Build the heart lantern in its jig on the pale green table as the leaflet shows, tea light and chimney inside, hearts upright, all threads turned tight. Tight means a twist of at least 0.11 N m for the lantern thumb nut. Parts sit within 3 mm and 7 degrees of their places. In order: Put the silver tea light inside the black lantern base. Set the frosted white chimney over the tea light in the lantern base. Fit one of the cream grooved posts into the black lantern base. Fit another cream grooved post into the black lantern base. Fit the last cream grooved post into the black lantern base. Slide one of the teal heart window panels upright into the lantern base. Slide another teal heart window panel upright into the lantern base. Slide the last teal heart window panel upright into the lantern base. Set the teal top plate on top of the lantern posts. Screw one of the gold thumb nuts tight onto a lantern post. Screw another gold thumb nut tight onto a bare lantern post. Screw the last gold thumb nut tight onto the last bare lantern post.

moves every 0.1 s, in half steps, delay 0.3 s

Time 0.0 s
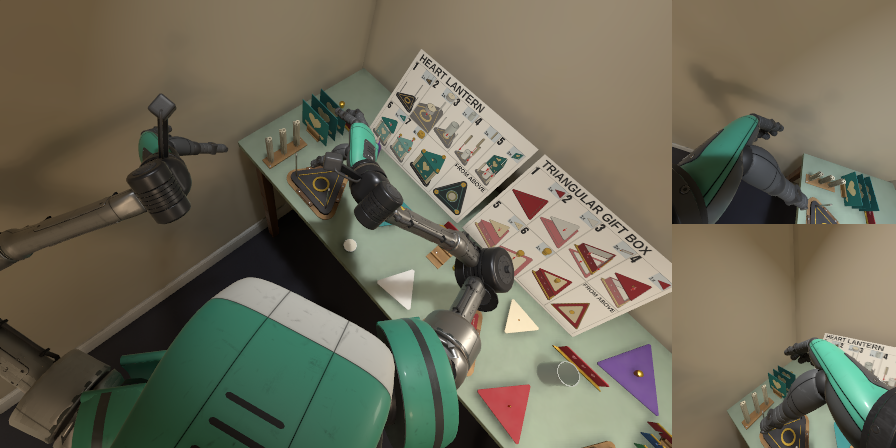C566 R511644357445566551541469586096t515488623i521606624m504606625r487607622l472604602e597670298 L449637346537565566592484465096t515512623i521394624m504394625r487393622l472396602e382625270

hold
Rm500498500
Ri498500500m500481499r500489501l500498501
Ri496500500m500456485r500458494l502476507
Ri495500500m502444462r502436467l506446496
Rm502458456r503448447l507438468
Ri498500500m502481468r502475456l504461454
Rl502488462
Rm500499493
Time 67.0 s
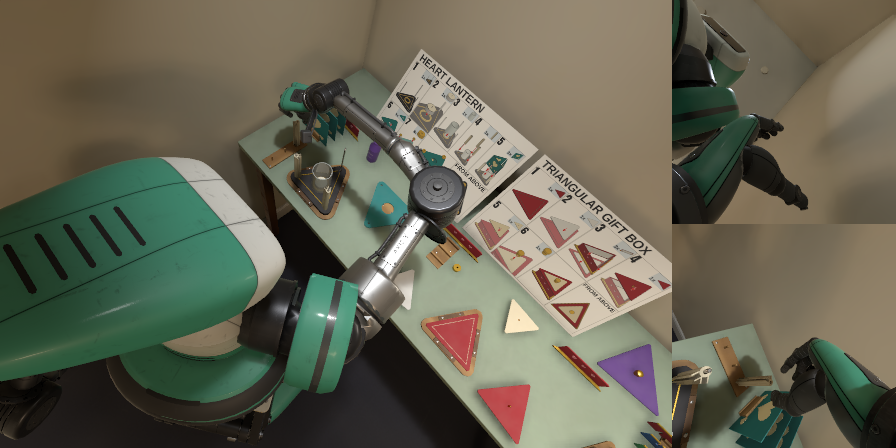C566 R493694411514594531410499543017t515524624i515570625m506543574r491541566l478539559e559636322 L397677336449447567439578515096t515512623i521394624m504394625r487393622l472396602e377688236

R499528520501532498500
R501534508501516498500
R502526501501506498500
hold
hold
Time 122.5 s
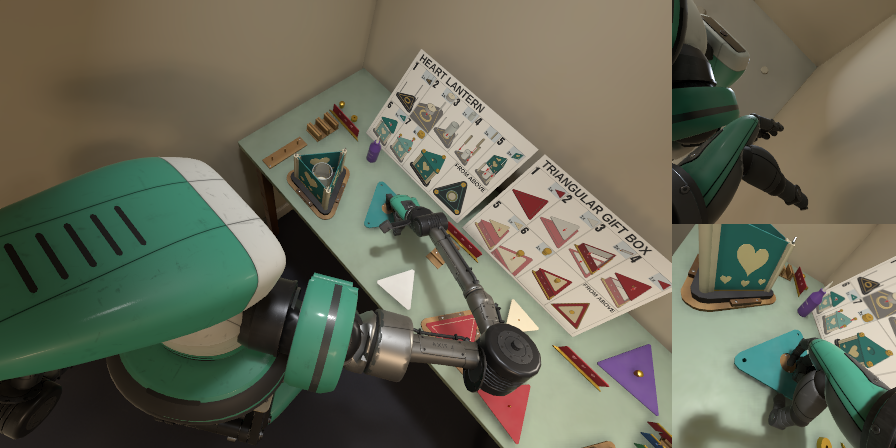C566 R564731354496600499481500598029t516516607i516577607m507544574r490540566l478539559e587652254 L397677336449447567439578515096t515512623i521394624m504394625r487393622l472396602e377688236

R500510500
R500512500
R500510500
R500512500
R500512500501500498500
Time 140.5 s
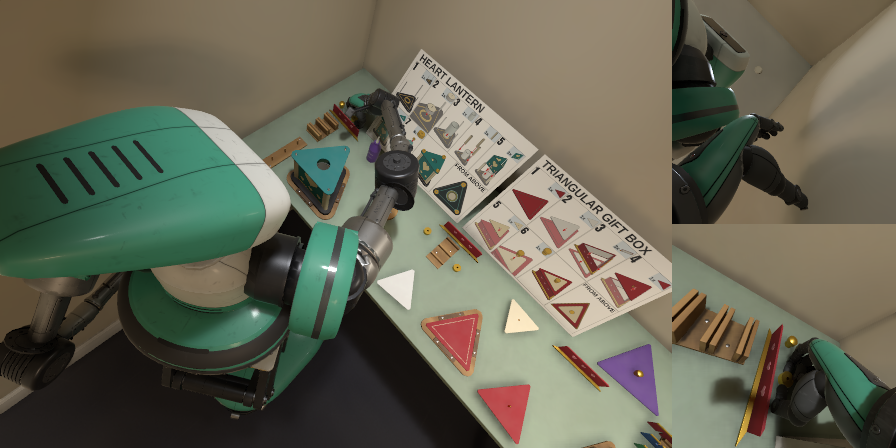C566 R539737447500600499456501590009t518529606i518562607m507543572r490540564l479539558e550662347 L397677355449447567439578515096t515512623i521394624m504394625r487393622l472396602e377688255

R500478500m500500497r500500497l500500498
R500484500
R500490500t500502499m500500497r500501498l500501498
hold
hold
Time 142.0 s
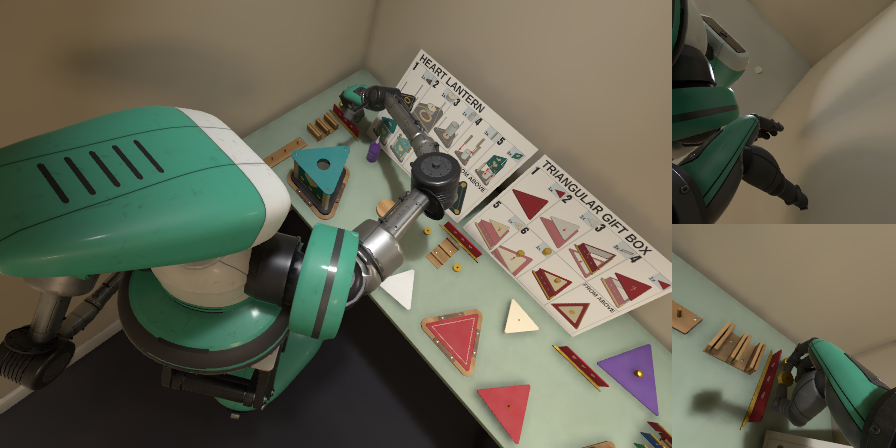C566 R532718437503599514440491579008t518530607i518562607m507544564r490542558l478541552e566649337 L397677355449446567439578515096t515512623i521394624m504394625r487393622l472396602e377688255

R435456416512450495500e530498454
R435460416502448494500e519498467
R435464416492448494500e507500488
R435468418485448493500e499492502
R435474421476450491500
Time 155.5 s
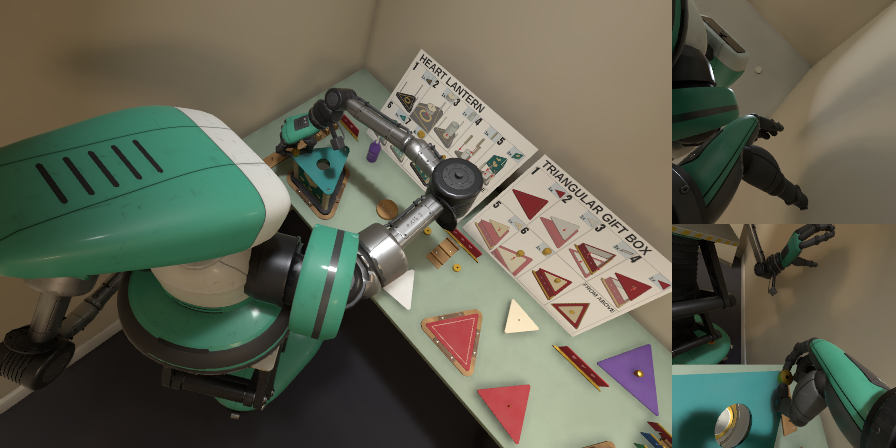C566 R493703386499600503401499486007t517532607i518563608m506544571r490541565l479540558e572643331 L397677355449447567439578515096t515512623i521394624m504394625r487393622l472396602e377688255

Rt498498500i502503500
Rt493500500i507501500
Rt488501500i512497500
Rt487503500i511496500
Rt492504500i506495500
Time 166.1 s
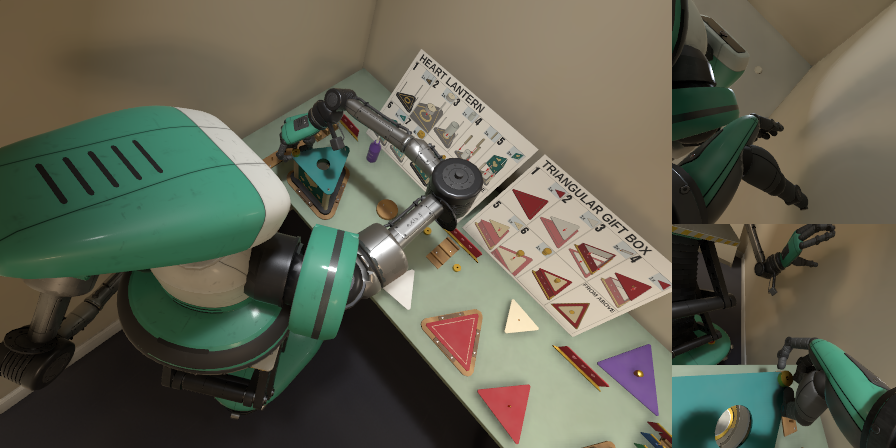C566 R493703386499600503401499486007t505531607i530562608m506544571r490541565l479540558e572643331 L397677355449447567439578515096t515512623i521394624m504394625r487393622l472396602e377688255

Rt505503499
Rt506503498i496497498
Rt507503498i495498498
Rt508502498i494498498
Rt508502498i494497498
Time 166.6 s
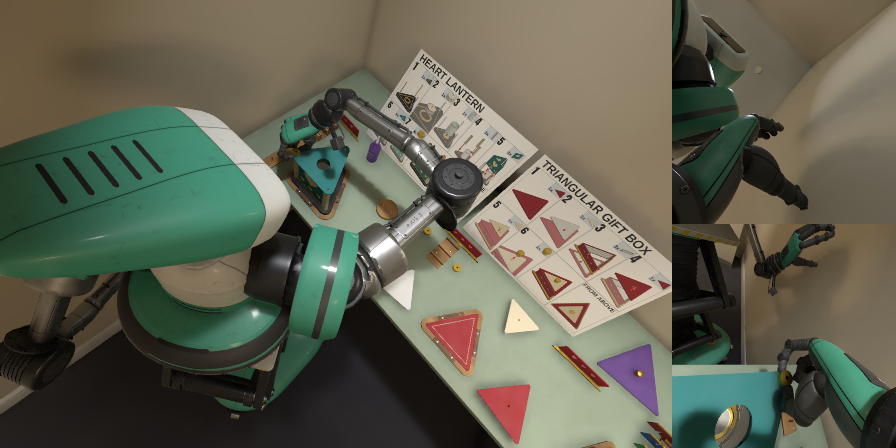C566 R493703386499600503401499486003t508534607i528559608m506544571r490541565l479540558e572643331 L397677355449447567439578515096t515512623i521394624m504394625r487393622l472396602e377688255

Rt508503497i495496497
hold
Rt505504498i499494498
Rt502498500i499501500
Rt502496500i499504500
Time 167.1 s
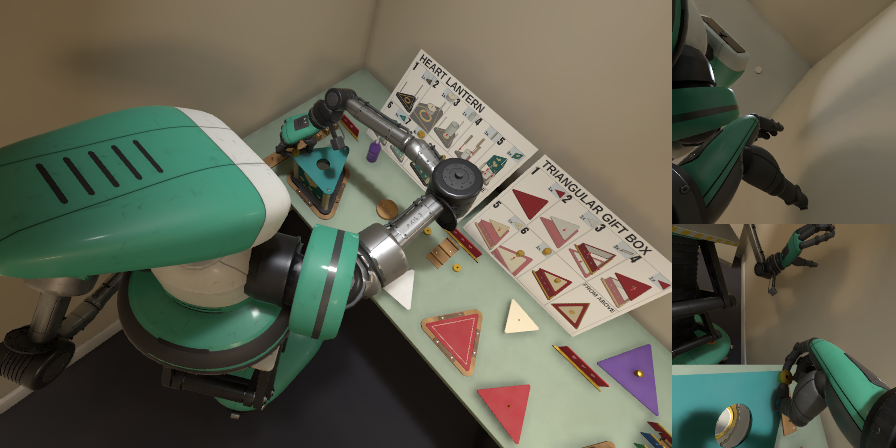C566 R493703386499600503401499486007t516532607i519563608m506544571r490541565l479540558e572643331 L397677355449447567439578515096t515512623i521394624m504394625r487393622l472396602e377688255

Rt500497499i500504499
Rt495498499i505502499
Rt489501500i510498500
Rt487503500i512496500
Rt490504500i508495500
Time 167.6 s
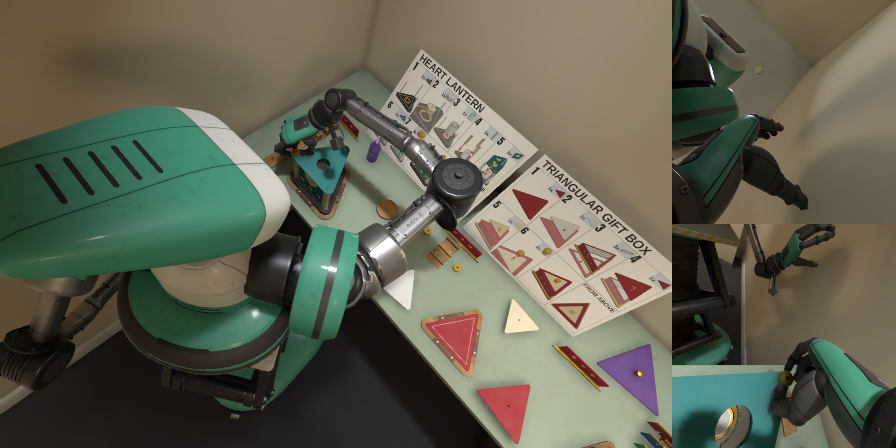C566 R493703386499600503401499486012t519528606i518567607m506544571r490541565l479540558e572643331 L397677355449447567439578515096t515512623i521394624m504394625r487393622l472396602e377688255

Rt496505500i502494500
Rt502506499i497493499
Rt505507499i496493498
Rt505505499
Rt505504499i497497499
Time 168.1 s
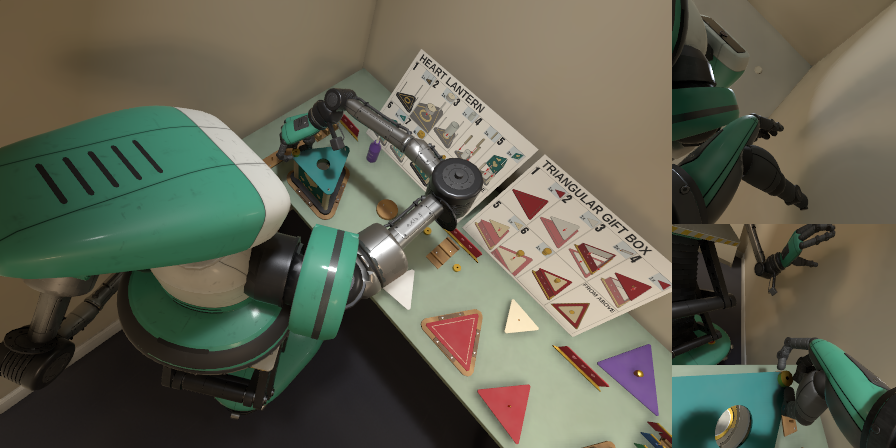C566 R493703386499600503401499486005t505532606i530561607m506544571r490541565l479540558e572643331 L397677355449447567439578515096t515512623i521394624m504394625r487393622l472396602e377688255

Rt505503498i496497498
Rt506502498i495498498
Rt508502498i495498498
Rt508502498i495497498
Rt508502498i495496498
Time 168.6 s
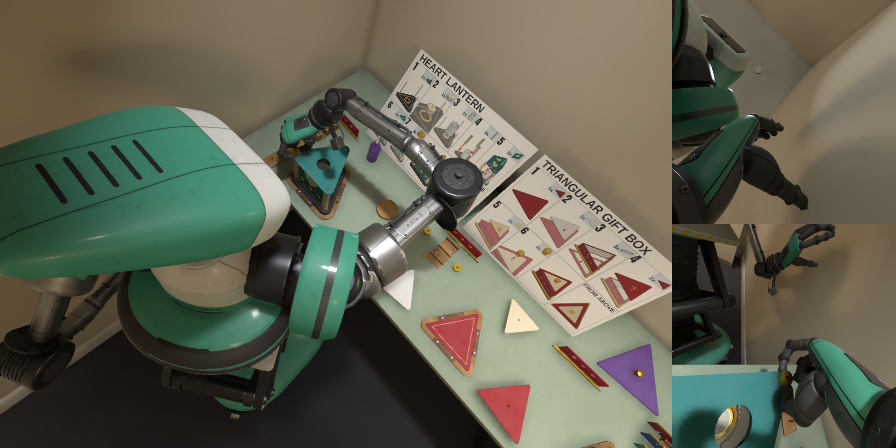C566 R493703386499600503401499486003t508534607i526559608m506544571r490541565l479540558e572643331 L397677355449447567439578515096t515512623i521394624m504394625r487393622l472396602e377688255

Rt507503498i496495498
hold
Rt503498499i498500499
Rt502497499i499503499
Rt501497499i499504499
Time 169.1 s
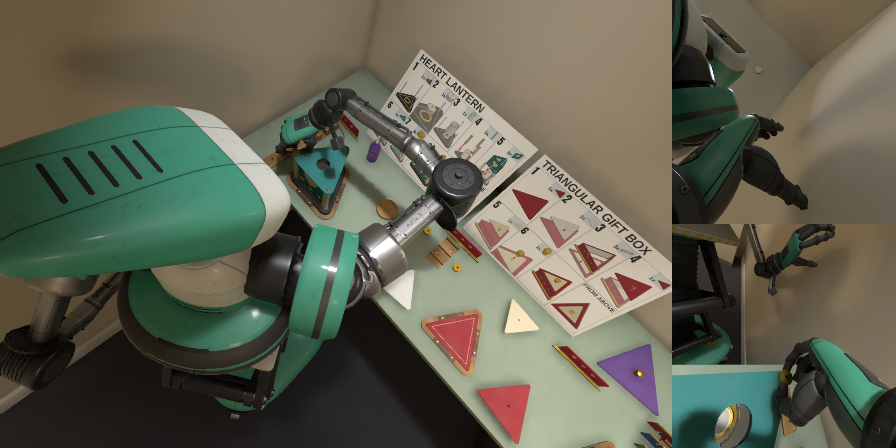C566 R493703387499600503401499486007t517532607i519563608m506544571r490541565l479540558e572643331 L397677355449447567439578515096t515512623i521394624m504394625r487393622l472396602e377688255

Rt497498500i503503500
Rt491500500i508500500
Rt487502500i512497500
Rt488503500i510495500
Rt494504500i505495500
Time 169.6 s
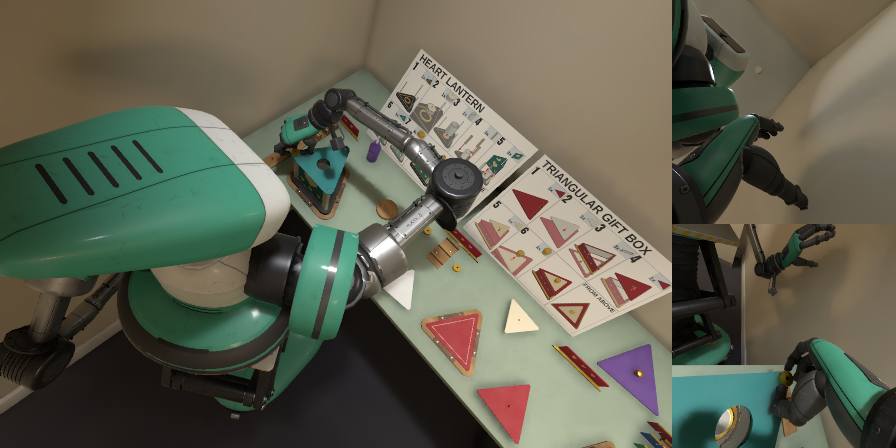C566 R493703386499600503401499486012t517528606i519567608m506544571r490541565l479540558e572643331 L397677355449447567439578515096t515512623i521394624m504394625r487393622l472396602e377688255

Rt500506499i499493499
Rt505508499i496492498
Rt506506499i496494498
hold
Rt505503499i496497499
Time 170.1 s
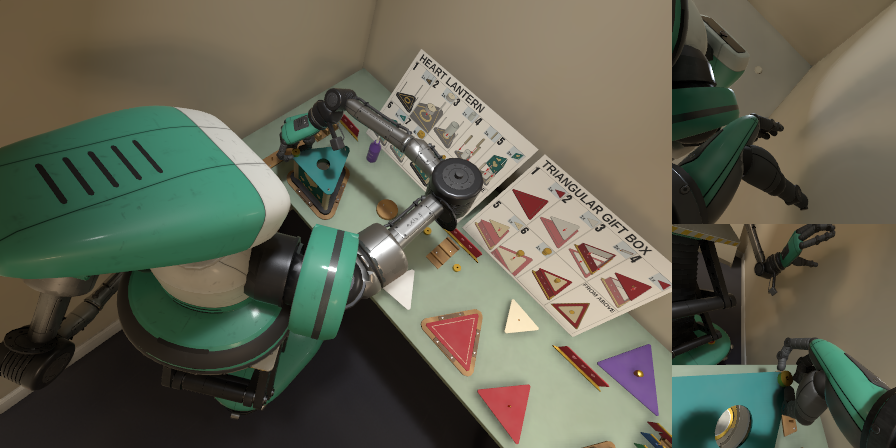C566 R493703386499600503401499486003t506533606i529559607m506544571r490541565l479540558e572643331 L397677355449447567439578515096t515512623i521394624m504394625r487393622l472396602e377688255

Rt506503498i496497498
Rt507502498i495498498
Rt508502498i495498498
Rt508502498i494497498
Rt508503498i495495498
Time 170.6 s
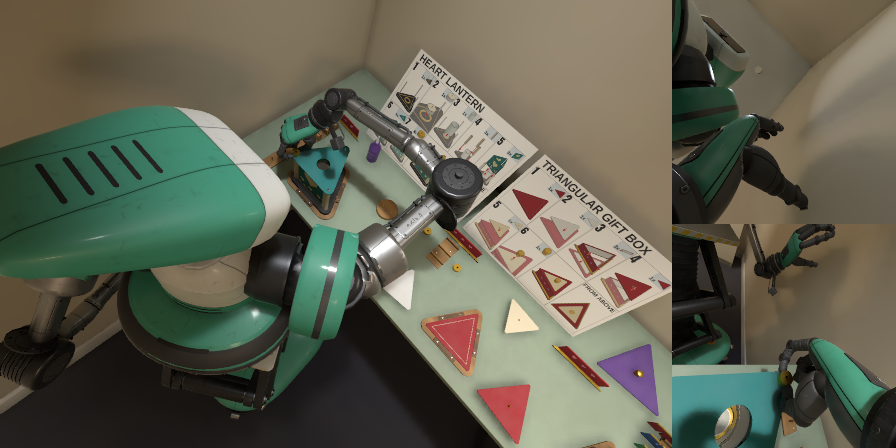C566 R493703386499600503401499486003t509534607i526560608m506544571r490541565l479540558e572643331 L397677355449447567439578515096t515512623i521394624m504394625r487393622l472396602e377688255

hold
Rt503498499i498499499
Rt502498499i499502499
Rt502497499i500504499
Rt499498500i501503500
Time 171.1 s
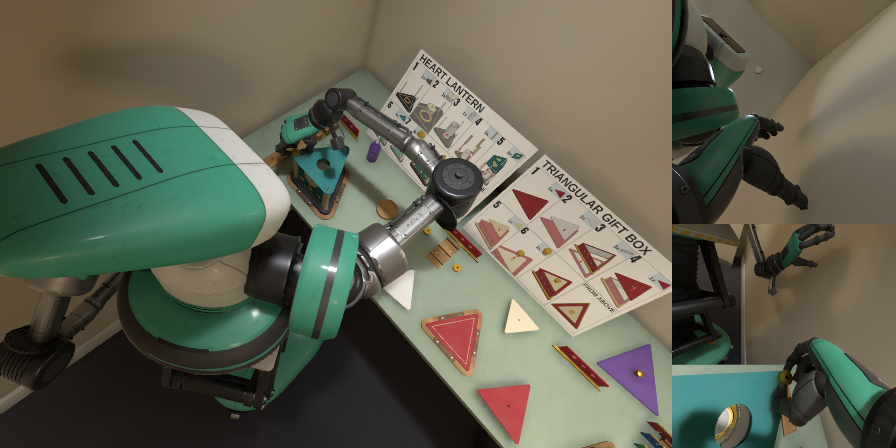C566 R493703387499600503401499486007t518532607i518563608m506544571r490541565l479540558e572643331 L397677355449447567439578515096t515512623i521394624m504394625r487393622l472396602e377688255

Rt494499500i506501500
Rt488501500i510498500
Rt487502500i512496500
Rt491504500i507495500
Rt498505499i501494499
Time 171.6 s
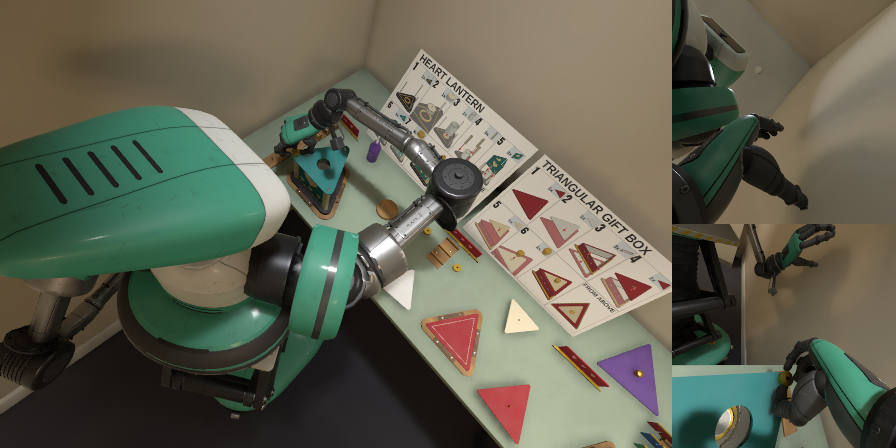C566 R493703386499600503401499486012t515528607i521567608m506544571r490541565l479540558e572643331 L397677355449447567439578515096t515512623i521394624m504394625r487393622l472396602e377688255

R500500500t503507499i497493498
Rt505507499i496493498
Rt505505499
Rt505503499i497497499
Rt506503498i496497498
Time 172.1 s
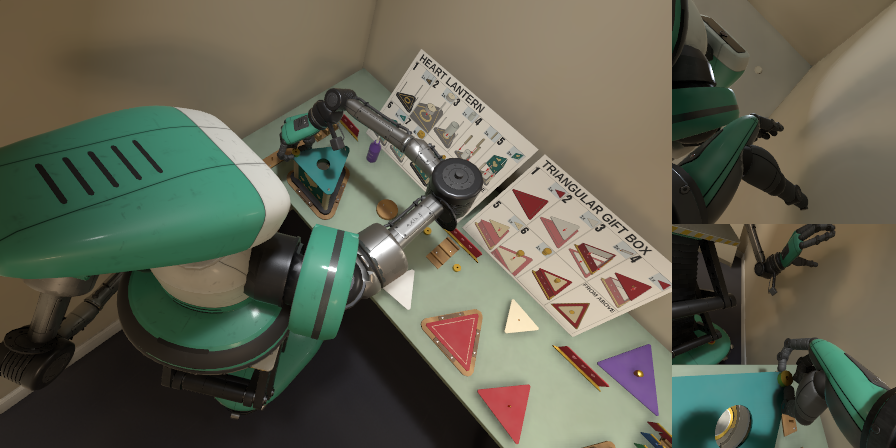C566 R493703386499600503401499486002t506534606i528559607m506544571r490541565l479540558e572643331 L397677355449447567439578515096t515512623i521394624m504394625r487393622l472396602e377688255

Rt507502498i495498498
Rt507502498i494498498
Rt508502498i494497498
Rt508502498i495496498
Rt507503498
hold
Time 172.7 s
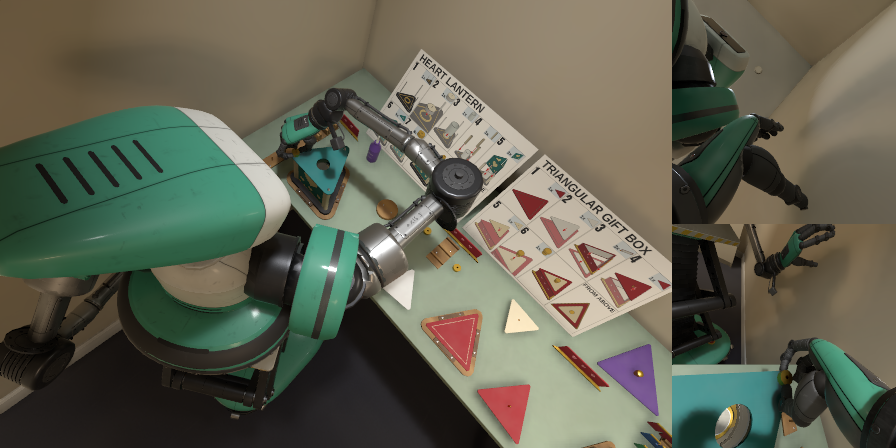C566 R493703386499600503401499486004t511534607i524562608m506544571r490541565l479540558e572643331 L397677355449447567439578515096t515512623i521394624m504394625r487393622l472396602e377688255

Rt503498500i499500500
Rt502497499i499503499
Rt501497499i499504499
Rt496498499i504503499
Rt490500500i509500500
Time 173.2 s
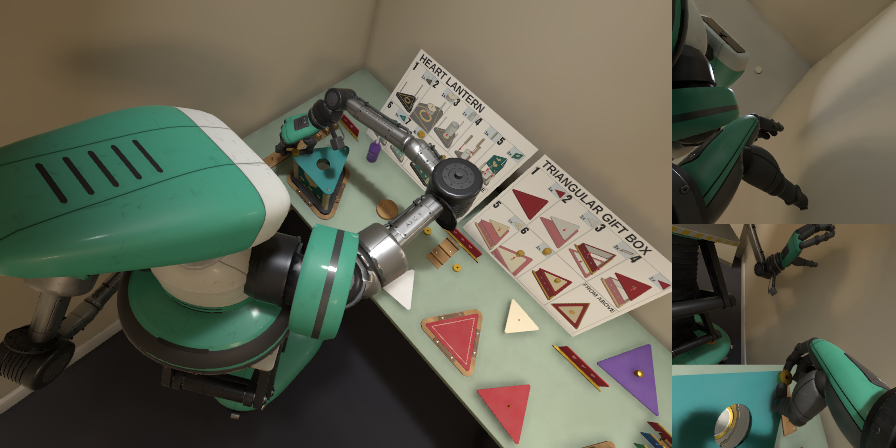C566 R493703387499600503401499486008t518531607i518563608m506544571r490541565l479540558e572643331 L397677355449447567439578515096t515512623i521394624m504394625r487393622l472396602e377688255

Rt487502500i512496500
Rt489504500i509495500
Rt495505500i503494500
Rt501506499i498493499
Rt505507499i496493499
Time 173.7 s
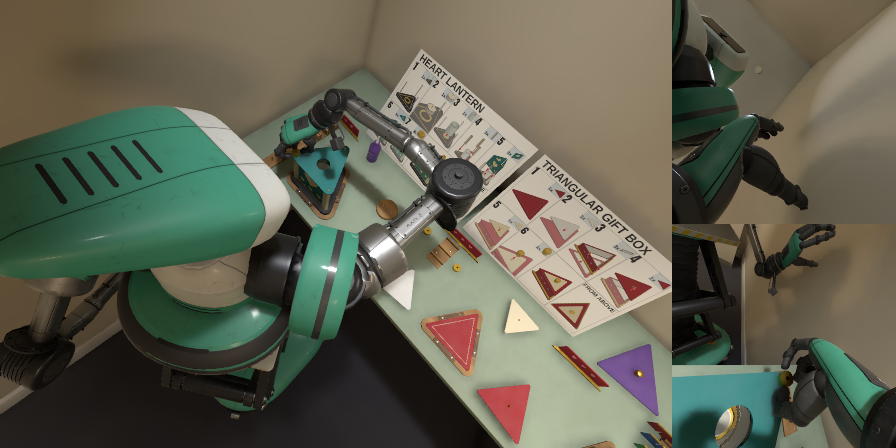C566 R493703386499600503401499486011t511529606i526566607m506544571r490541565l479540558e572643331 L397677355449447567439578515096t515512623i521394624m504394625r487393622l472396602e377688255

Ri496495499
Rt505504499
Rt505503499i496497498
Rt506503498i496497498
Rt507503498i495498498
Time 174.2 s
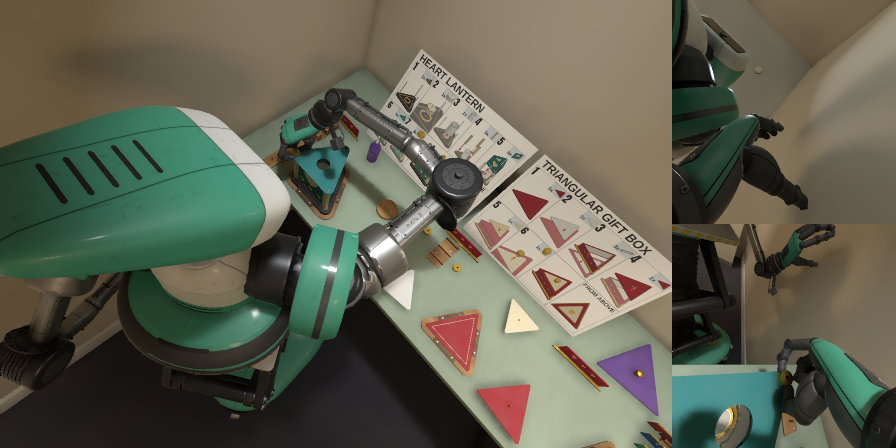C566 R493703386499600503401499486002t507534606i528559607m506544571r490541565l479540558e572643331 L397677355449447567439578515096t515512623i521394624m504394625r487393622l472396602e377688255

Rt508502498i495497498
Rt508502498i495496498
Rt508503498i496495498
hold
Rt503498499i498500499
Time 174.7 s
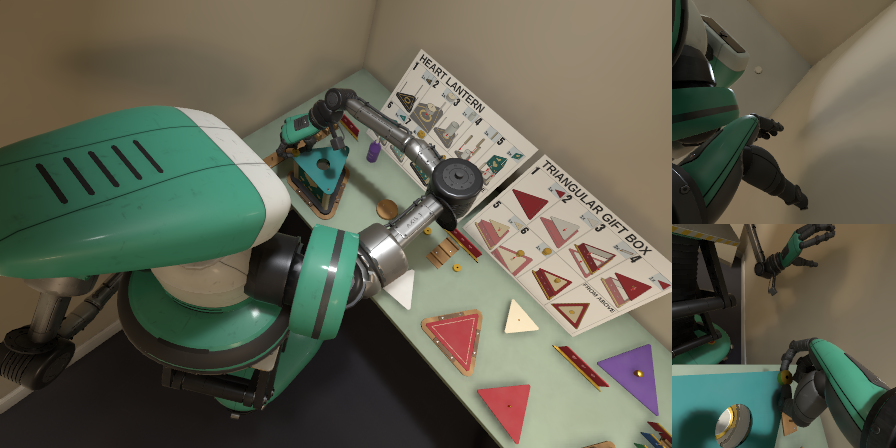C566 R493703386499600503401499486005t512533607i523562608m506544571r490541565l479540558e572643331 L397677355449447567439578515096t515512623i521394624m504394625r487393622l472396602e377688255

Rt502497499i499503499
Rt502497499i499504499
Rt498498500i502503500
Rt493500500i507501500
Rt487501500i511497500
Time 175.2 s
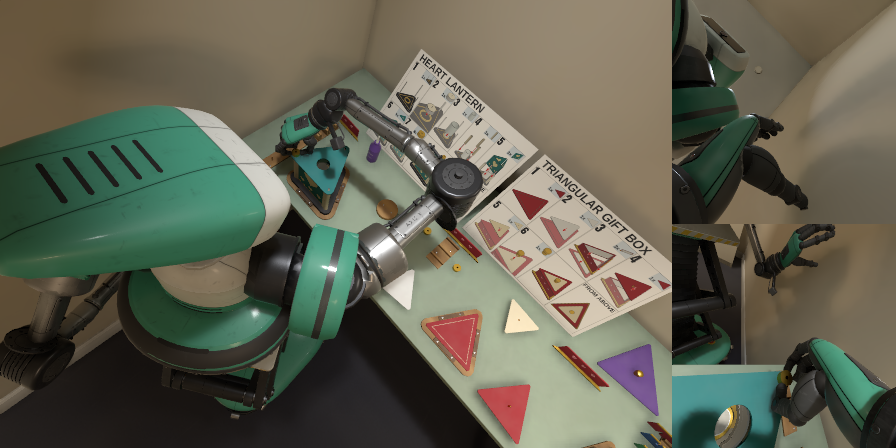C566 R493703386499600503401499486009t519530607i518564608m506544571r490541565l479540558e572643331 L397677355449447567439578515096t515512623i521394624m504394625r487393622l472396602e377688255

Rt487503500i511495500
Rt492504500i506495500
Rt499506499i500494499
Rt504507499i496493498
Rt505507499i496493498
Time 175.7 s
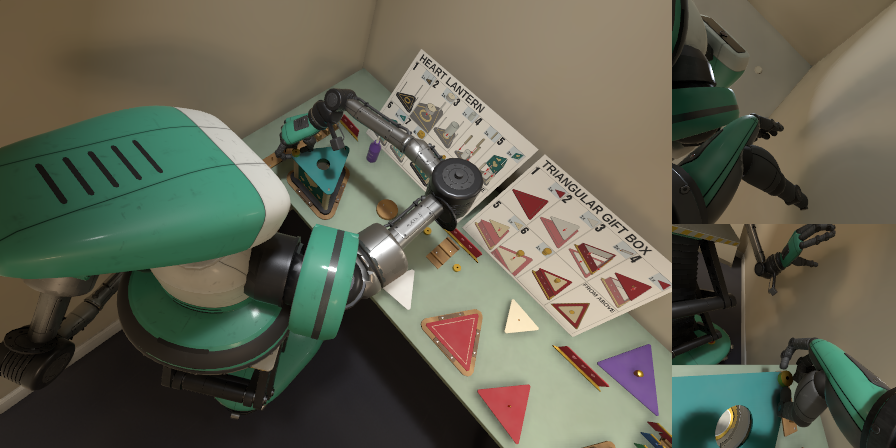C566 R493703386499600503401499486010t508529606i528564608m506544571r490541565l479540558e572643331 L397677355449447567439578515096t515512623i521394624m504394625r487393622l472396602e377688255

Rt505504500i497496499
Rt505503499i497497499
Rt506503498i496497498
Rt507502498i495498498
Rt508502498i495498498
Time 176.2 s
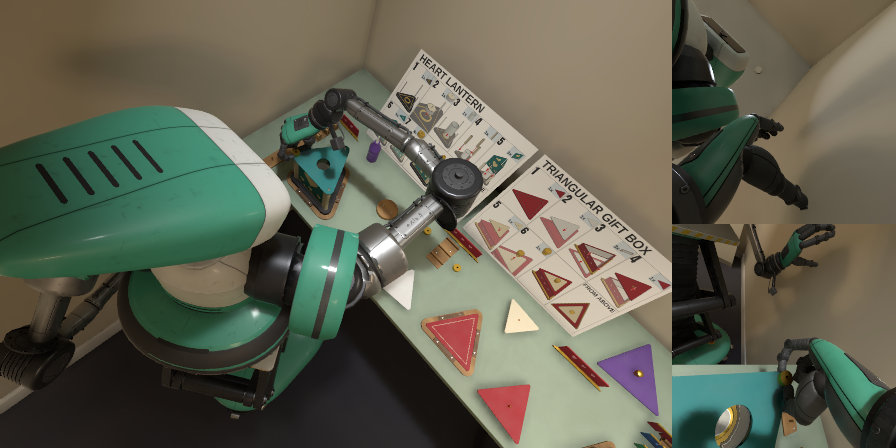C566 R493703386499600503401499486002t507535607i528558607m506544571r490541565l479540558e572643331 L397677355449447567439578515096t515512623i521394624m504394625r487393622l472396602e377688255

Rt508502498i494497498
Rt508503498i495495498
hold
Rt505504498i499494498
Rt502498499i499501499
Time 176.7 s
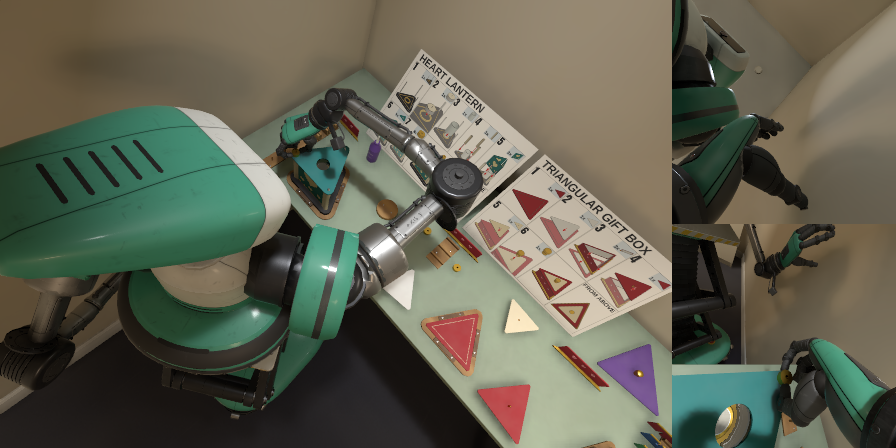C566 R493703387499600503401499486005t513533607i522563608m506544571r490541565l479540558e572643331 L397677355449447567439578515096t515512623i521394624m504394625r487393622l472396602e377688255

Rt502497499i499504499
Rt500497499i500504499
Rt495498500i505502500
Rt490500500i510499500
Rt487503500i512496500
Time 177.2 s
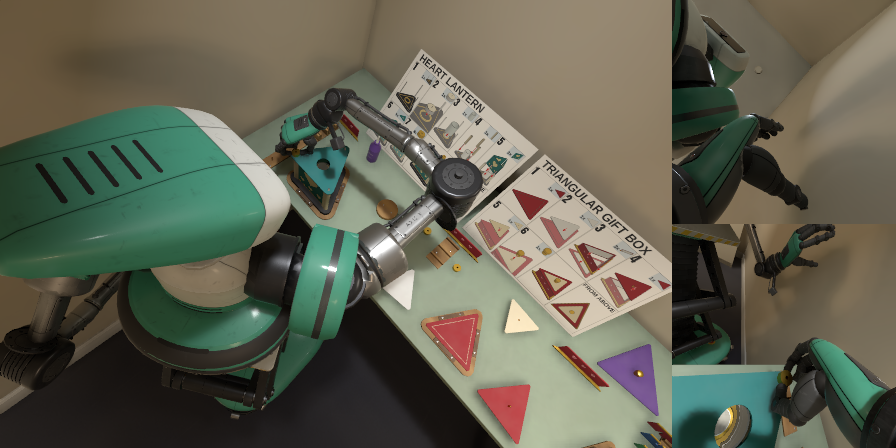C566 R493703386499600503401499486010t519530607i518564608m506544571r490541565l479540558e572643331 L397677355449447567439578515096t515512623i521394624m504394625r487393622l472396602e377688255

Rt490504500i508495500
Rt496505500i502494500
Rt502507499i497493499
Rt505507499i496493498
Rt505505499
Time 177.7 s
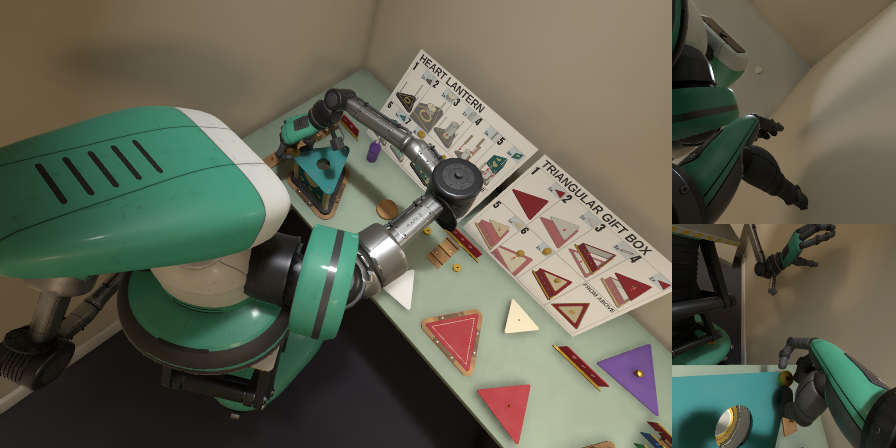C566 R493703386499600503401499486009t506530606i530563608m506544571r490541565l479540558e572643331 L397677355449447567439578515096t515512623i521394624m504394625r487393622l472396602e377688255

Rt505503499i497497498
Rt505503498i496497498
Rt506502498i495498498
Rt507502498i495498498
Rt508502498i495497498
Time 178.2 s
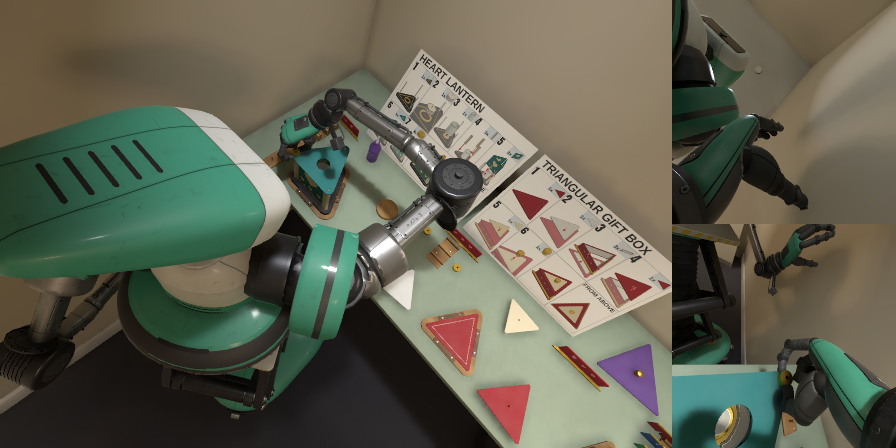C566 R493703386499600503401499486002t508534607i528559607m506544571r490541565l479540558e572643331 L397677355449447567439578515096t515512623i521394624m504394625r487393622l472396602e377688255

Rt508502498i495496498
Rt507503498i496495498
Rt506503498
Rt503498499i499500499
Rt502497499i499503499
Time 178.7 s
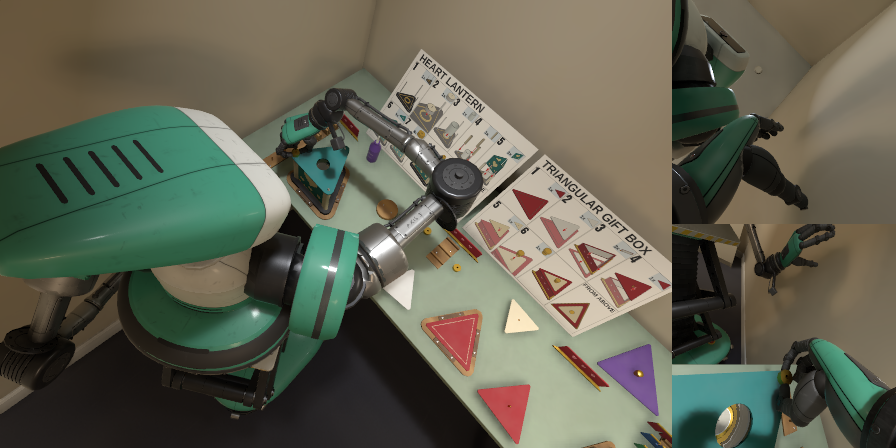C566 R493703386499600503401499486006t514533607i521563608m506544571r490541565l479540558e572643331 L397677355449447567439578515096t515512623i521394624m504394625r487393622l472396602e377688255

Rt501497499i499504499
Rt497498500i502503500
Rt491500500i508500500
Rt487502500i512497500
Rt488503500i510495500
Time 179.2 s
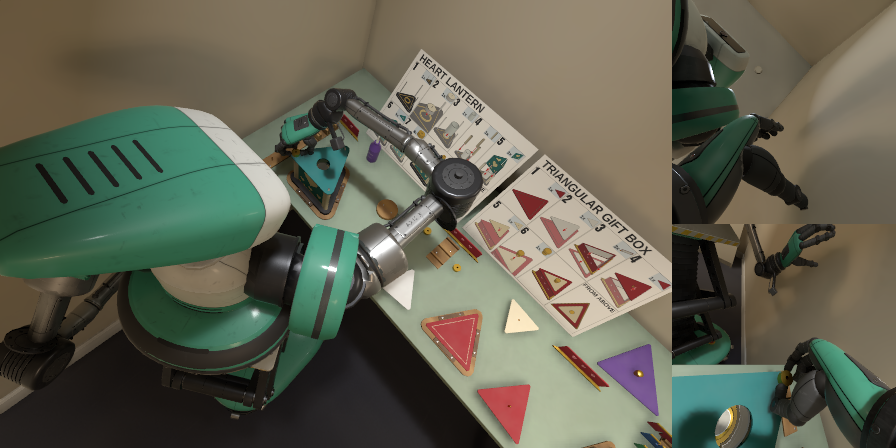C566 R493703386499600503401499486011t519529606i518566607m506544571r490541565l479540558e572643331 L397677355449447567439578515096t515512623i521394624m504394625r487393622l472396602e377688255

Rt494504500i505495500
Rt500506500i499493499
Rt504508499i496493498
Rt506506499i496494498
hold
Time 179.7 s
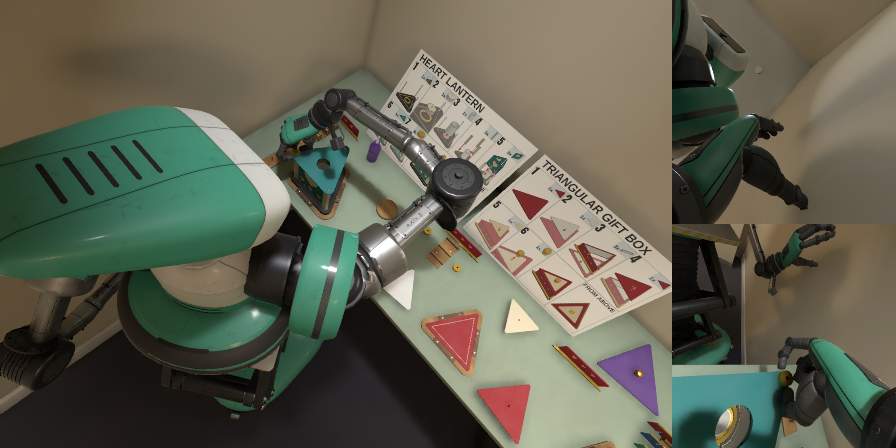C566 R493703386499600503401499486008t505531606i530562608m506544571r490541565l479540558e572643331 L397677355449447567439578515096t515512623i521394624m504394625r487393622l472396602e377688255

Rt505503499i497497499
Rt506503498i496497498
Rt507502498i495498498
Rt508502498i495498498
Rt508503498i494497498
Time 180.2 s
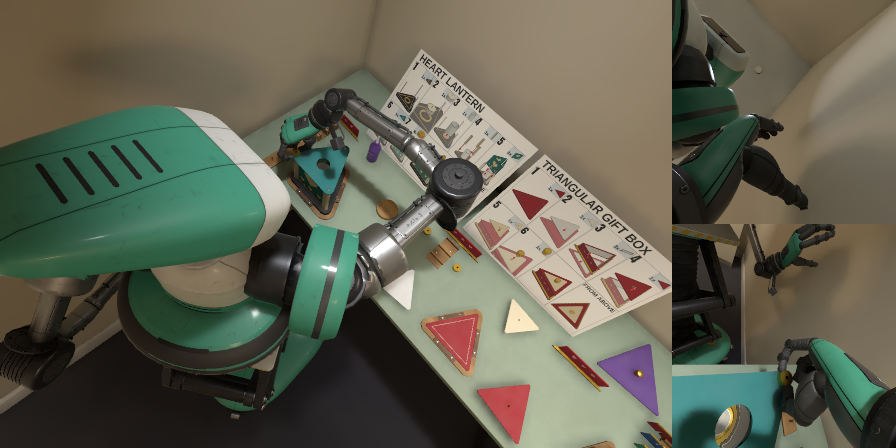C566 R493703386499600503401499486002t508534607i528559607m506544571r490541565l479540558e572643331 L397677355449447567439578515096t515512623i521394624m504394625r487393622l472396602e377688255

Rt508503498i495495498
hold
Rt503498499i498499499
Rt502498499i499502499
Rt502497499i499504499
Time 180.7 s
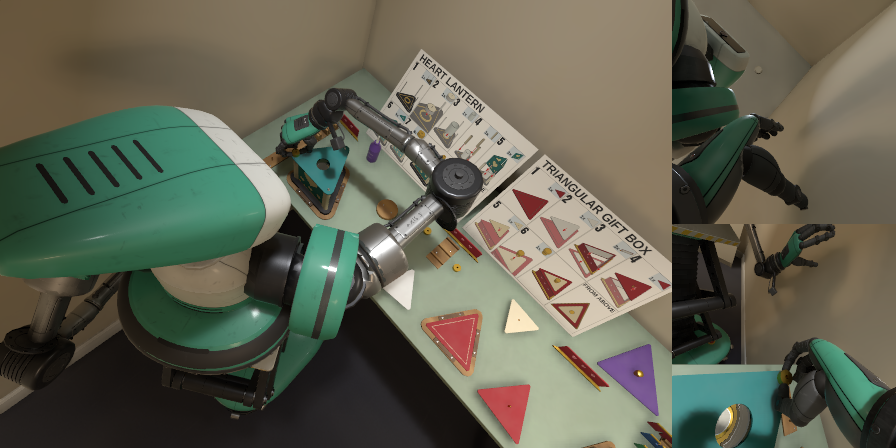C566 R493703386499600503401499486006t516532607i520563608m506544571r490541565l479540558e572643331 L397677355449447567439578515096t515512623i521394624m504394625r487393622l472396602e377688255

Rt499498500i501503500
Rt494499500i506501500
Rt489501500i511498500
Rt487503500i512496500
Rt491504500i507495500
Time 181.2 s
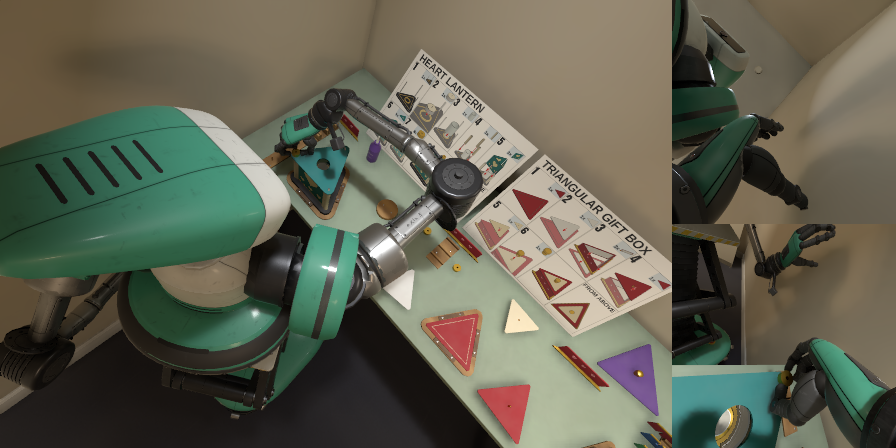C566 R493703386499600503401499486012t519528606i517566607m506544571r490541565l479540558e572643331 L397677355449447567439578515096t515512623i521394624m504394625r487393622l472396602e377688255

Rt497505499i501494499
Rt503507499i497493499
Rt505507498i496493498
Rt505505499
Rt505503499i496497499
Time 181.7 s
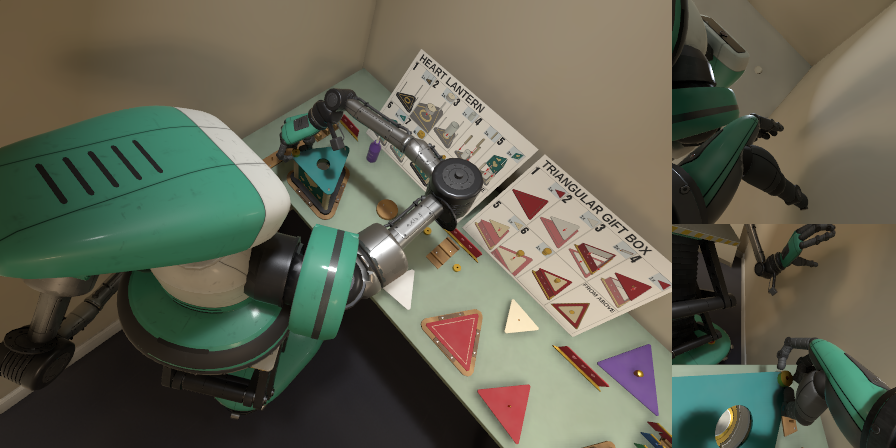C566 R493703386499600503401499486006t505532606i530561607m506544571r490541565l479540558e572643331 L397677355449447567439578515096t515512623i521394624m504394625r487393622l472396602e377688255

Rt506503499
Rt507502498i495498498
Rt508502498i495497498
Rt508502498i494497498
Rt508503498i495496498
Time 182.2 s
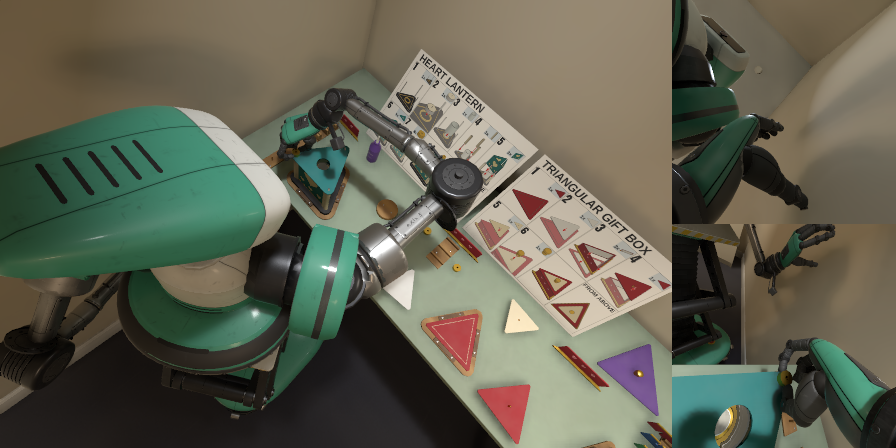C566 R493703386499600503401499486003t509534607i526560608m506544571r490541565l479540558e572643331 L397677355449447567439578515096t515512623i521394624m504394625r487393622l472396602e377688255

Ri496495497
Rt505504497
Rt503498499i499501499
Rt502497499i499504500
Ri500504500
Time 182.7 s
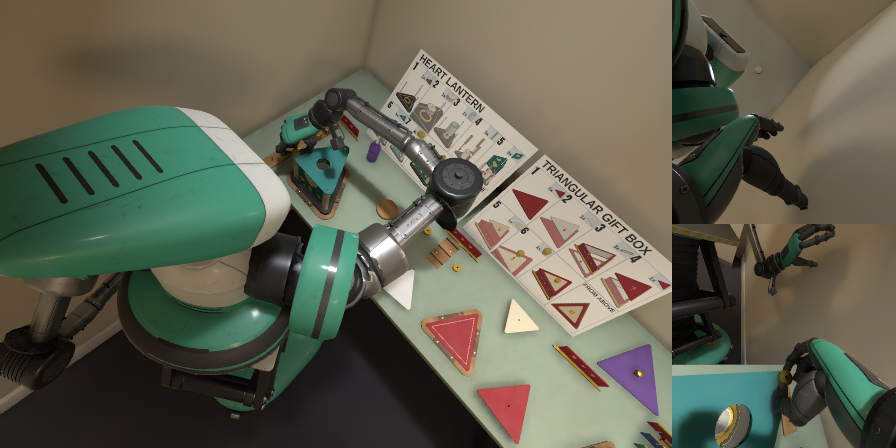C566 R493703386499600503401499486007t517531607i518563608m506544571r490541565l479540558e572643331 L397677355449447567439578515096t515512623i521394624m504394625r487393622l472396602e377688255

Rt496498500i504502500
Rt490500500i509499500
Rt486502500i512496500
Rt489504500i509495500
Rt495505500i503495499
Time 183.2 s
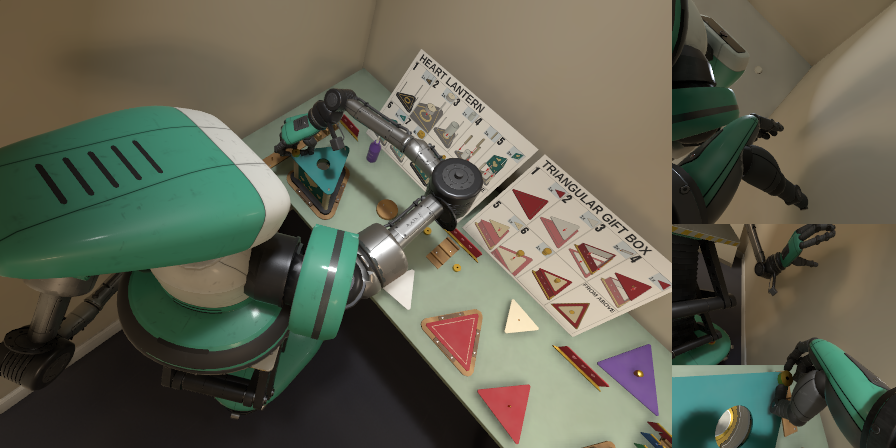C566 R493703386499600503401499486012t517528606i520567608m506544571r490541565l479540558e572643331 L397677355449447567439578515096t515512623i521394624m504394625r487393622l472396602e377688255

Rt501506499i498494498
Rt505507499i496493498
Rt506505499
Ri497496499
Rt505503499
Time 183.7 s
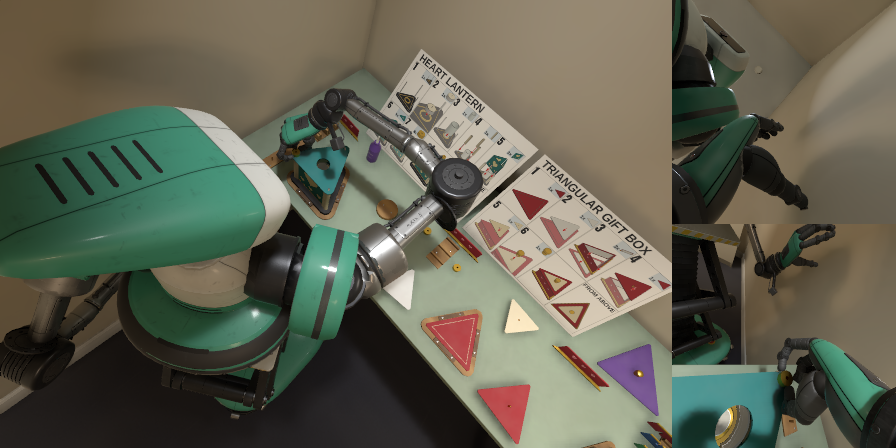C566 R493703386499600503401499486003t506534606i528559607m506544571r490541565l479540558e572643331 L397677355449447567439578515096t515512623i521394624m504394625r487393622l472396602e377688255

Rt506503498i496497498
Rt507503498i495498498
Rt508502498i494498498
Rt508502498i494497498
Rt507503498i495495498
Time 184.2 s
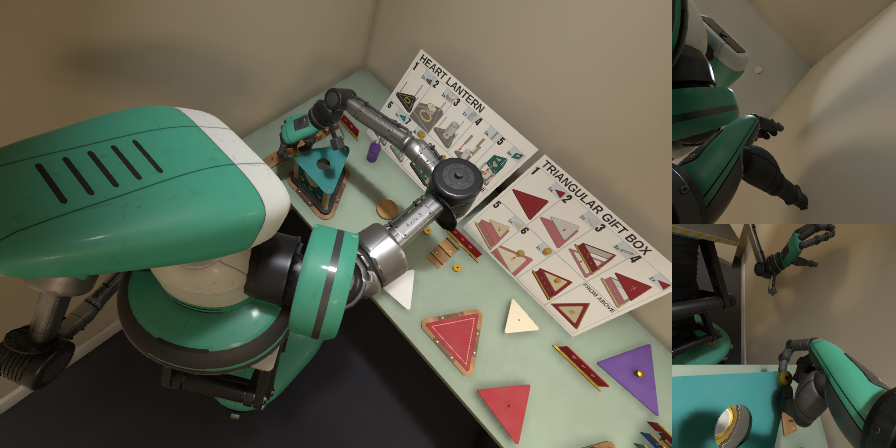C566 R493703387499600503401499486003t509534607i526560608m506544571r490541565l479540558e572643331 L397677355449447567439578515096t515512623i521394624m504394625r487393622l472396602e377688255

Rt506503498
Rt504498499i499499499
Rt503497499i500503499
Rt502497499i500504499
Rt498498500i502503500
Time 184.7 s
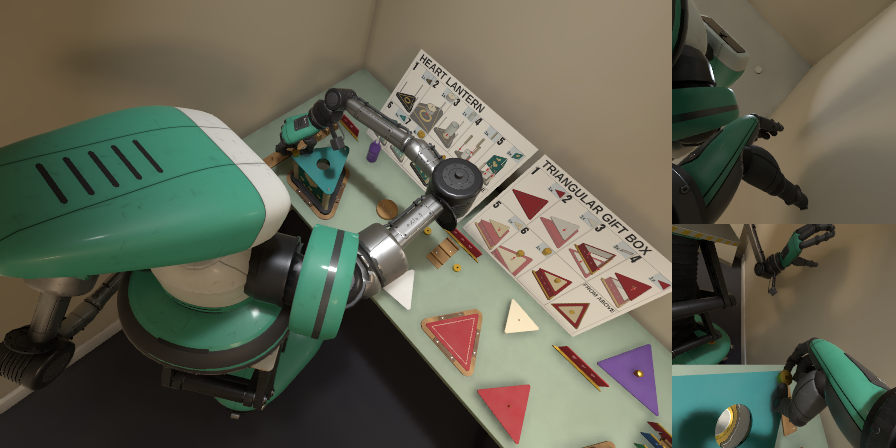C566 R493703386499600503401499486007t517531607i518563608m506544571r490541565l479540558e572643331 L397677355449447567439578515096t515512623i521394624m504394625r487393622l472396602e377688255

Rt492500500i506501500
Rt487502500i511497500
Rt487503500i511496500
Rt492504500i506495500
Rt499505499i500494499
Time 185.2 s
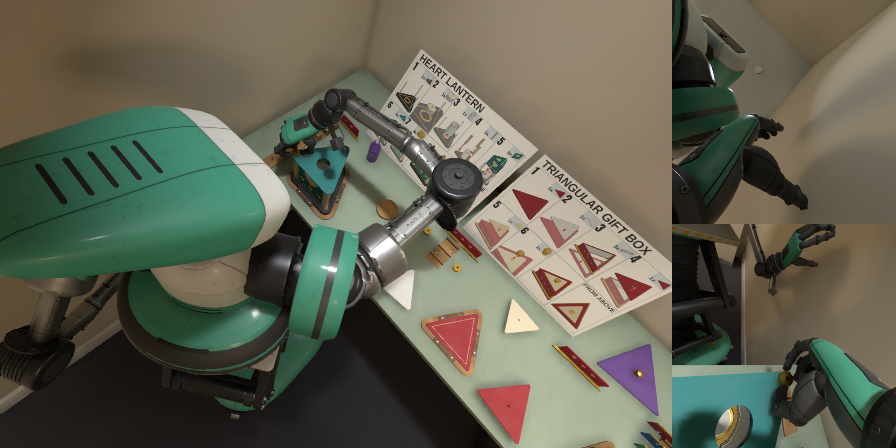C566 R493703386499600503401499486012t515528606i522567607m506544571r490541565l479540558e572643331 L397677355449447567439578515096t515512623i521394624m504394625r487393622l472396602e377688255

Rt504507499i496492499
Rt505507499
Rt505504499i497496499
Rt505503499i497497498
Rt506503498i496497498
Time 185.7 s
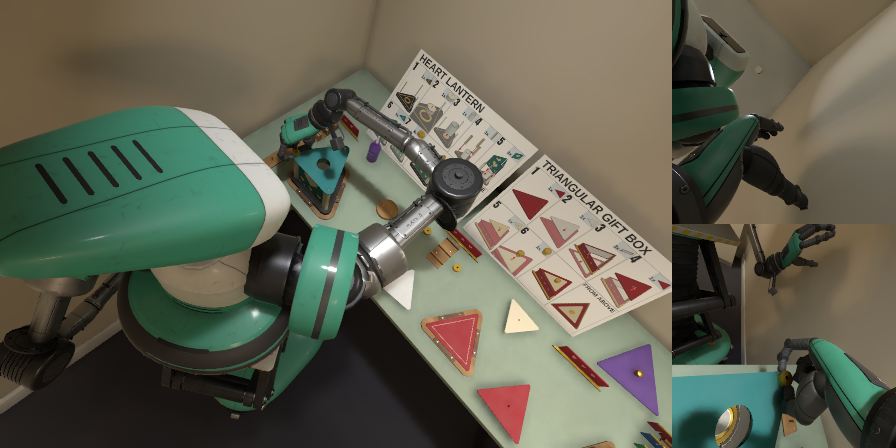C566 R493703386499600503401499486002t506534606i528558607m506544571r490541565l479540558e572643331 L397677355449447567439578515096t515512623i521394624m504394625r487393622l472396602e377688255

Rt507503498i495498498
Rt508502498i495498498
Rt508502498i494497498
Rt508503498
Ri497494498
